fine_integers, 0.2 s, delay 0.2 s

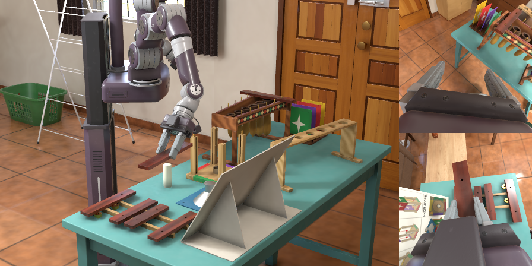R 146 -689 237, -38 -55 -74, -82 57 0, 39. L 266 296 260, 75 -9 -65, -9 -100 3, 94. Base. Camera 181 -2515 926, 4 95 -32, 100 -4 0
14645,-68894,23724,11419,-21662,4388,3932,26589,29571,25955,27918,-1080,12772,9400,0,0,0

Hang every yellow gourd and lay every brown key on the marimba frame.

19327,-60480,26731,13447,-20937,4832,3033,26601,29582,25953,27895,-1077,12764,9400,-14,8,0
